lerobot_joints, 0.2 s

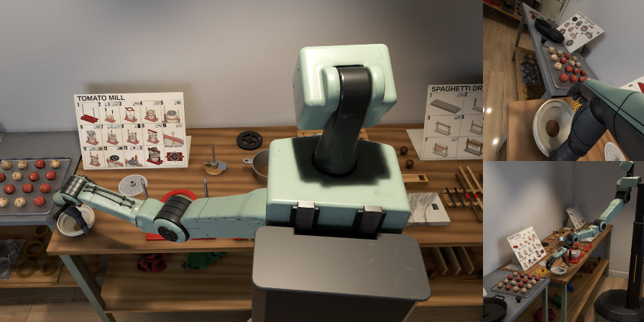R joints -72 52 38 -15 -56 25, 351 763 856, 0 0 -100, 62 78 0, 115, tips 19 -33 136, 27 142 139, 5 143 139, -16 142 135. Torso joints 623. Base. Camera -397 98 1948, 70 7 -72, 9 -100 -2
{"j1.pos": -72.2, "j2.pos": 52.3, "j3.pos": 38.4, "j4.pos": -14.9, "j5.pos": -56.2, "j6.pos": 25.4, "grip.pos": 100, "thumb_x.pos": 19.1, "thumb_y.pos": -32.7, "thumb_z.pos": 135.8, "index_x.pos": 27.1, "index_y.pos": 142.0, "index_z.pos": 138.7, "middle_x.pos": 5.5, "middle_y.pos": 143.0, "middle_z.pos": 138.9, "ring_x.pos": -15.8, "ring_y.pos": 142.1, "ring_z.pos": 135.3, "t1.pos": 622.9, "forward.pos": 0.0, "left.pos": 0.0, "turn_left.pos": 0.0}

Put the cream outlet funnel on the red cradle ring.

{"j1.pos": -72.2, "j2.pos": 52.7, "j3.pos": 36.2, "j4.pos": -15.3, "j5.pos": -54.4, "j6.pos": 26.0, "grip.pos": 100, "thumb_x.pos": 19.6, "thumb_y.pos": -27.3, "thumb_z.pos": 139.7, "index_x.pos": 27.1, "index_y.pos": 138.3, "index_z.pos": 140.9, "middle_x.pos": 5.5, "middle_y.pos": 140.9, "middle_z.pos": 140.4, "ring_x.pos": -15.9, "ring_y.pos": 139.6, "ring_z.pos": 137.1, "t1.pos": 623.0, "forward.pos": 0.0, "left.pos": 0.0, "turn_left.pos": 0.0}
